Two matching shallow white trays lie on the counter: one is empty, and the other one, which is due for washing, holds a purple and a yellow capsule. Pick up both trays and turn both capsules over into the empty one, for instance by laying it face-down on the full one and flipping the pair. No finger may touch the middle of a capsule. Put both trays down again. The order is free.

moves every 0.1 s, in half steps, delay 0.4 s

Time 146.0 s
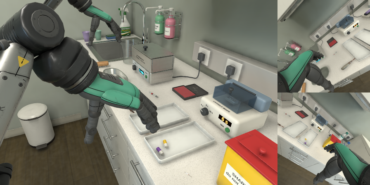C530 R494565320499600499591501541096t515488623i521606624m504606625r487607622l472604602e451563242 L470552439501600500409501459096t515512623i521394624m504394625r487393622l472396602e379552449

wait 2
Li501500500r500511501l500502501
Li502500500m501500500r500542494l502524507
Li502500500m502500500r502563467l506554496
Lr503551448l507561468
Ll504538454
Ll502511463
Ll500500483
Lr500500495l501500494
Ll500500498
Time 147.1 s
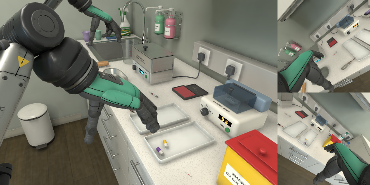C530 R494565320499600499591501541096t515488623i521606624m504606625r487607622l472604602e451563242 L470552439501600500409501459096t515512623i523394624m506394625r489457591l477450598e379552449

Ri501500500r500489501l500498501 Lr500499497
Ri502500500m501500500r500458494l502476507
Ri502500500m502500500r502437467l506446496
Rm502500500r503449447l507439468
Rr502476456l505461455
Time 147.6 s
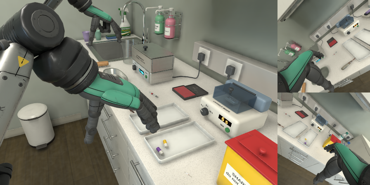C530 R494565320499600499591501541096t515488623i521606624m504606625r487607622l472604602e451563242 L470552439501600500409501459096t515512623i523394624m506394625r490460567l479461560e379552449

Rr501496479l501489465
Rl500501483
Ri501498501r500501495 Li501502501
R504506511t500506501i500491501m500494500r500501496l501500497 L503510496t500494501i501509501m500506500
R509518530500500498500t500511501i500486501m500488500 L508524491500500498500t500489501i500514501m500512500
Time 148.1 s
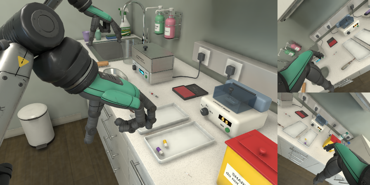C530 R494565320499600499591501541096t515488623i523606624m506606625r490540574l479538577e451563242 L470552439501600500409501459096t515512623i523394624m506394625r490459567l479461560e379552449

R517534556503500496500t500511501i500488500m500488500 L517548485t500489501i500512500m500512500
R524548577503500496500t500512500i500490500m500488500 L522566479503500496500t500488500i500510500m500512500
R528558588503500494500t500513500i500489500m500488500 L526580476503500496500t500487500i500511500m500512500
R530564590503500494500t500513500i500489500m500488500 L526582476503500494500t500487500i500512500m500512500
R528568588503500492500t500513500i500489500m500488500 L524582476503500494500t500487500i500511500m500512500
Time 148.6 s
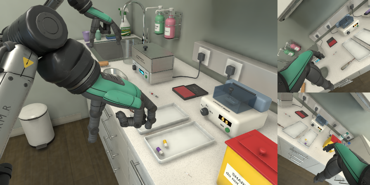C530 R494566323500600499591501541090t515494624i523596626m506600625r490540566l479539560e452564244 L470554438501600500409501459090t515506624i524404626m506400625r490459567l479461560e379553449

R527572585503500492500t500511500i500489500m500488500 L522582475503500494500t500489500i500511500m500512500
R525576581503500492500t500510500i500495500m500490500 L522582475503500494500t500490500i500505500m500510500
R526580579505500493500t500502500i500495500m500495500 L522582477503500494500t500498500i500505500m500505500
R525584573506500491500t500502500m500497500 L522582477503500492500t500498500i500502500m500503500e493530491
R520586564506500491500t500502499m500498499 L520580479503500492500t500498499i500503499r500500499
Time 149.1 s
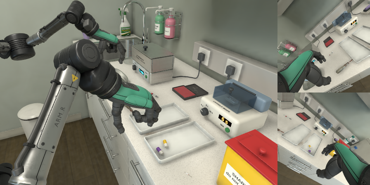C530 R501579341503600501591497541056t515511624i523581626m506583625r490540566l479539560e457571259 L476571433504600502409505459056t515489624i524420626m506417625r490459567l479461560e379562447

R515576547503500492500t501514497i500493498m500493498r500500497l500500498 L515566484503500492500t501487497i499507498m500507498r500500497l500500498
R509558532503500494500t500501500i500499500m500499500r500500499l500500499 L510550489t500499500i500501500m500501500r500500499l501500500
R505534517503500494500t501508499i500496499m500496499r500500499l500500499 L505530495501500496500t500492499i500503500m500504499r500500499l500500499
R501516506t499495502i500504501m500503501r500500501l500500501 Lt499505502i501496501m501497501r500500501l500500501
Rr500500501
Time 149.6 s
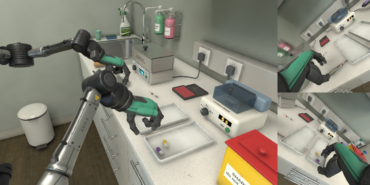C530 R508601362510599504591490541035t515521624i523571626m506571625r490540566l479539560e456580272 L483594427510599505410511459035t515479624i524429625m506429625r490459566l479461560e378571444

R500500500 Lm500497501
Rt500498500 Lt500502500i500499500
hold
Rt500502500i500499500
R500512500t500506500i500494500m500495500
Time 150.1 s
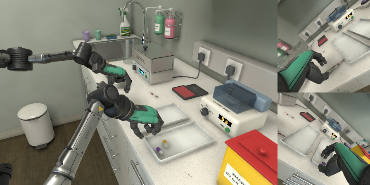C530 R509610367513599505590486541030t515525624i523570625m506569625r490540566l479539559e454583275 L484601426513599506410514459030t515475624i524430625m507431625r490459565l478461559e377574443

R502530502
R502544502t500505500i500494500
R500544502t500505500i500494500m500495500e494508497
R500534500t500504500i500494500
R500522500t500505500i500494500m500495500
R500510500t500505500i500494500m500495500
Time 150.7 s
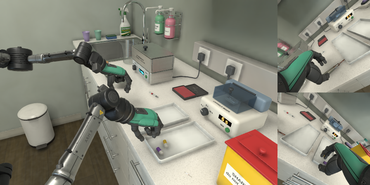C530 R509614367513599506590486541023t515528625i523566626m506566625r490540566l479539560e453584275 L484601426513599506410514459033t515477624i524429625m506429626r490459566l478461559e377574443

R498504500t500505500i500494500m500495500
Rt500505500i500494500m500495500
R500500500t500505500i500494500m500495500
Rt500505500m500495500
Rt500500499i500498499m500495500
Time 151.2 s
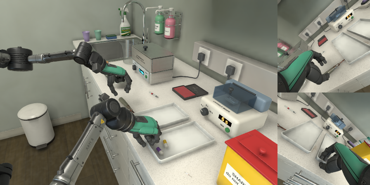C530 R509620367513599506590486541008t515535625i524557626m506559625r490540566l479539560e452585274 L484601426513599506410514459033t515477624i524429625m506429626r490459566l478461559e377574443

Rt500509497i499494498m500498499
Rt502521492i497489496m500494496r500500498l500500498
Rt503531486i496485493m499490493r500500497l501500497
Rt504530486i495484493m499488493
R500488500500500502500t504530486i494484493m499487492r500500497l501501497
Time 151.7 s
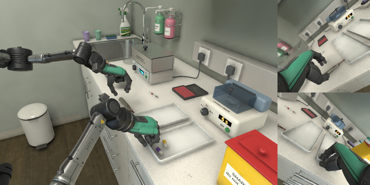C530 R509620367513599506590486541000t515537625i524553626m506553626r490540566l479539560e452585274 L484601426513599506410514459033t515477624i524429625m506429626r490459566l478461559e377574443

R500472500499500504500m499486492r500500497
R502448502497500506500l500500498
R501430506496502510500r500500497l500500498
R502418512495508515500
R499418518495512519500t507531485r500501497l500501498
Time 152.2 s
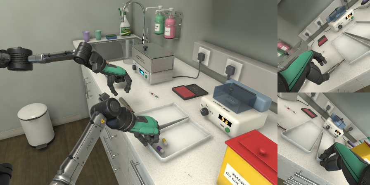C530 R509620367512599505590487541000t515540624i525551626m507554625r490540563l479539556e452585275 L484601426513599506410514459033t515477624i524429625m506429626r490459566l478461559e377574443

R498420522497516520500 L504504490
R498428522499520520500 L510508475
R503436521501522520500i492485493r500501499l500501498 L520514453
R505444519503522521500 L529518434
R505450517505520519500 L535520421
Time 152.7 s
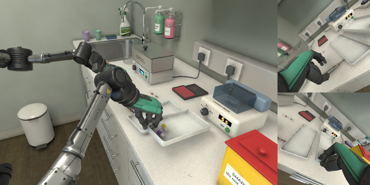C530 R509602370500600502593499536000t513540625i527549625m502554625r490540558l479540553e457579282 L484601426513599506410514459033t515477624i524429625m506429626r490459566l478461559e377574443

R506458515505520517500t508530486i494483492r499501499 L538518417
R506468511506518513500 L536514419e552504454
R505478507505514509500 L535508423e550500455
R504486503503508505500i493482491m503485491r500501499 L529504434e541498460
L520502451
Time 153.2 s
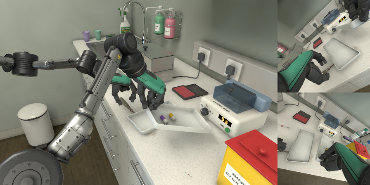C530 R509587375483598505597516518000t513540624i524551626m502554625r490541557l478542551e460570296 L491605411513599506410514459033t515477624i524429625m506429626r490459566l478461559e385577436

L513498472
hold
L500500498
hold
hold
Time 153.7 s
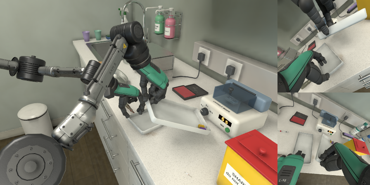C530 R510583377478597510597521510000t513540624i525551626m502553625r490543556l478542551e461565301 L498607395513599506410514459033t515477624i524429625m506429626r490459566l478461559e396577426

L500498498500496500500
L500498498500490500500
L501498494500486500500
Rt508530485i493481490 L501500494502484500500
L501500494502484500500
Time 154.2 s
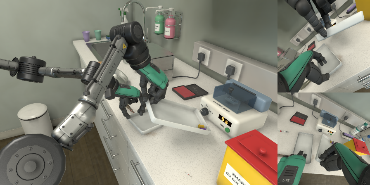C530 R510583377478597510597521511000t513540624i525551626m502553625r490543556l478542551e461566301 L499607394513599506410514459033t515477624i524429625m506429626r490459566l478461559e397578424

Ri493480490m503484490 L501498496500488500500
L498498498
hold
Rm500486492
hold
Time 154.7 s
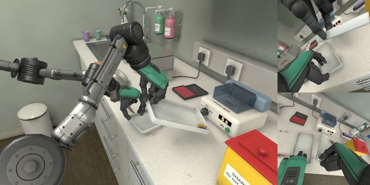C530 R510583377478597510597521511000t513540624i525550626m502553625r490543556l478542551e461566300 L499607393512599508416514448033t515477624i524429625m506429626r490459566l478461559e400578421

hold
R501482506501504506500t508529486m499488493e507474505 L500520500t500495500i500505500m500505500
R504464515504508513500t508528487i494480490e512450514 L500540500
R506442523507512519500e514424529 L500548500t500495500i500505500m500506500
R508430528508514526500t507527488i494481491m497489494e506412535 L500540500t500495500i500505500m500506500
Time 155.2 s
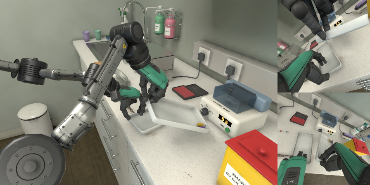C530 R510583377478597510597521511000t514541624i524551626m507554625r490543556l478542551e461566301 L499607393512599507416514447033t515477624i524429625m506429626r490459566l478461559e400578421

R502424523510518528500i495482491m497489494e501412533 L500528500t500496500i500505500m500506500
R493428515512518526500t508526488m498488494e499424520 L498518500t500496500i500505500m500506500
R487432504514518525500i494482491m499487493e500442502 Lt500496500i500505500m500506500
R482438497516518525500e504452488 L498502498t500496500i500505500m500506500
R483444493518518527500e505462483 Lt500495500i500505500m500506500
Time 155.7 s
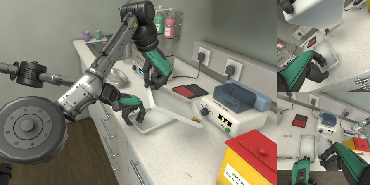C530 R511571382464592517593536503000t514541624i524551626m506554625r490543556l478542551e463552305 L499616393511599507416514447019t515471624i524436625m506437626r490459566l478461559e399580420

R485448493518518525500t509527488m501486492e505474483 Lt500495500i500505500m500506500
R488454496518518523500e505480483 Lt500495500i500505500
R490460498518518523500 Lt500497500i500505500m500502499
R494462501520516524500 Lt501491497i499504498m500505497r500500499l500500499
R497470504523516522500 L498498500t502482492i497507496m499509494r500500497l501500497
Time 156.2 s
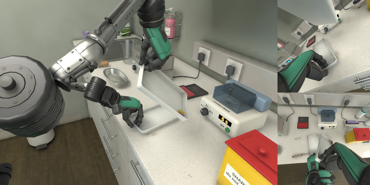C530 R507555383449578535583556495000t514540624i525551626m503554625r490543556l478542551e463537306 L499618393512599507416514447004t515464624i524444626m506446626r490459566l478461559e398581419

R501474508525516520500 L498482498503504496500t503475488i497510494m499513492
R502478511525516520500 L495464495503512492500t503476489i497510495r500500497l501499497
R502480514525516520500 L486448488504520488500t503477490r500500497l501499498
R497484516525518518500 L475440478506524487500i497512495l500500498
R492490513526518516500 L465444466507526485500r500500497l500500498
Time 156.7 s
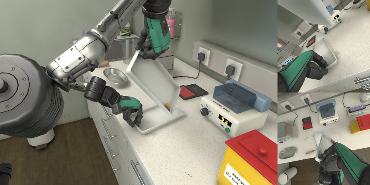C530 R505545384442559556569572495000t514540625i525551626m503553625r490543556l478542551e464536303 L499618393512599507416514447000t515461624i523448625m506448625r490459564l479461558e398581419

R485492506524516514500 L458454457506526487500e474496532
R484496499519512509500 L462472459504522490500t502478491r499500497l500499498
R485498495513508506500 L471482469503514492500
R490500496508504503500 L483494483
Lt502478490r500499499l500499499
